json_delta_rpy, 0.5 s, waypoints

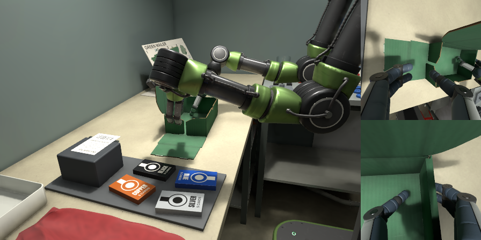R 602 -127 25, 44 -12 -89, 4 -99 16, 47, tips 0 -33 146, 12 31 147, -12 31 147. L 563 175 116, 19 -42 -89, 4 -90 44, 33, tips 0 25 146, 12 -25 147, -12 -25 147. Base. Camera 294 880 393, 32 -87 -37, -94 -33 -4

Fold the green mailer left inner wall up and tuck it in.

{"right": {"position": {"x": -2.2, "y": 0.6, "z": -14.6}, "rotation": {"roll": -1.3, "pitch": 1.0, "yaw": 0.1}, "grip": 0.51, "thumb": {"thumb_x": 0.0, "thumb_y": -16.9, "thumb_z": 2.0}, "index": {"index_x": 0.0, "index_y": 0.9, "index_z": -0.3}, "middle": {"middle_x": 0.0, "middle_y": -0.1, "middle_z": 0.1}}, "left": {"position": {"x": 29.3, "y": 64.7, "z": -77.2}, "rotation": {"roll": 1.7, "pitch": -4.7, "yaw": 2.3}, "thumb": {"thumb_x": 0.0, "thumb_y": 0.1, "thumb_z": 0.0}, "index": {"index_x": 0.0, "index_y": -0.1, "index_z": -0.1}, "middle": {"middle_x": 0.0, "middle_y": -0.1, "middle_z": -0.1}}}
